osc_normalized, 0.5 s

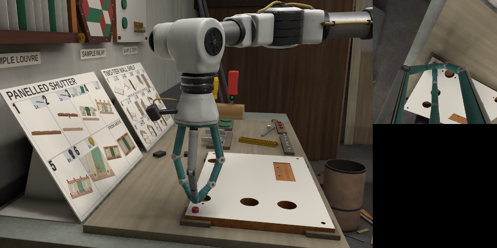R 692 -93 67, 0 0 -100, -45 -89 0, 0, tips 0 -5 199, 4 3 200, -4 2 200. Base. Camera 890 503 360, -28 -93 -23, -96 29 1

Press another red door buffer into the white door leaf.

[-0.281, -0.297, 0.167, 0.000, 0.000, 0.000, 0.78, 0.000, -0.136, 0.026, 0.161, 0.087, 0.041, -0.154, 0.090, 0.039, 0.000, 0.000, 0.000]
